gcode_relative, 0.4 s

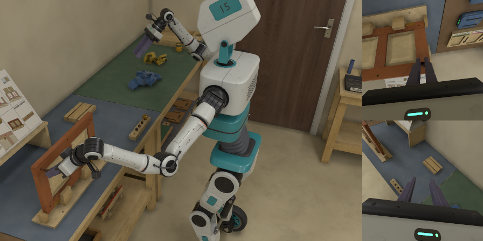R 596 -130 380, 47 48 -74, 72 -70 1, 44. L 485 721 270, 76 5 -65, -7 100 0, 13. Base. Camera -330 1467 1194, 32 -77 -56, -92 -40 2

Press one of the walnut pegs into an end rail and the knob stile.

T2 G91 G1 X4.9 Y0.3 Z-1.0 A0.1 B-0.2 C0.3 S0.1
